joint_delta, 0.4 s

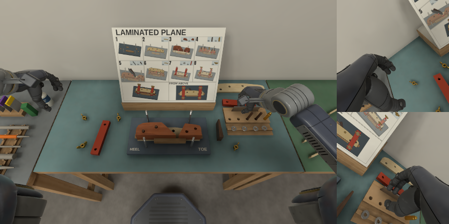R joints 82 58 -94 111 40 -64 31, 471 -295 127, 3 0 -100, 100 0 3, 19, tips 15 30 125, 24 64 125, 6 64 125, -10 40 66, -22 39 60. L joints 89 66 -70 113 64 -81 14, 430 377 242, 0 0 -100, -100 0 0, 67, tips 15 -6 125, 24 -88 125, 7 -88 126, -10 -41 66, -22 -39 60. Torso joints 680. Base. Head 0 57. Camera 102 0 667, 54 0 -84, 0 -100 0

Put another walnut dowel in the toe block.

R553521498413582586383500t500500500i500500500m500500500r500501500l500500500 L499501501500501499500500t500500500i500499500m500499500r500500499l500500500 T499 B500500500
